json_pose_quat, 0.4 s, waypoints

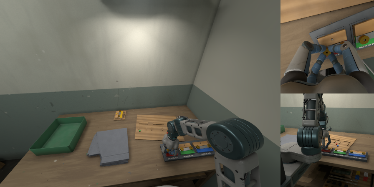R 372 -96 58, 0 0 -100, -91 -41 0, 17, tips 0 -19 156, 18 0 156, 0 17 156, -18 0 156. Base. Camera 29 152 771, 85 -10 -52, -12 -99 0
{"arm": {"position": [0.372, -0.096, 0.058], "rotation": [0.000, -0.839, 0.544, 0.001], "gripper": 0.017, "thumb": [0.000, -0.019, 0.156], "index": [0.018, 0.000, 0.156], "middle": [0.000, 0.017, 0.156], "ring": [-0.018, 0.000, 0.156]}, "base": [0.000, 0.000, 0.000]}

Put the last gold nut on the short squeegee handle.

{"arm": {"position": [0.372, -0.096, 0.059], "rotation": [0.000, -0.895, 0.446, 0.001], "gripper": 0.026, "thumb": [0.000, -0.023, 0.156], "index": [0.023, 0.000, 0.157], "middle": [0.000, 0.022, 0.157], "ring": [-0.023, 0.000, 0.156]}}
